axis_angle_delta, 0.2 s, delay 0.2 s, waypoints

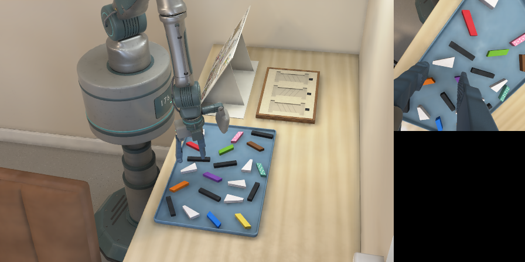R 395 -213 861, 8 8 -99, 83 55 11, 61. Base. Camera 958 -1368 1992, -35 70 -63, 91 41 -5

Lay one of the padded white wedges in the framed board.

position: -0.4 -0.2 -1.5; rotation: -0.17 -0.13 0.98 3.0
base: 0.0 0.1 0.0
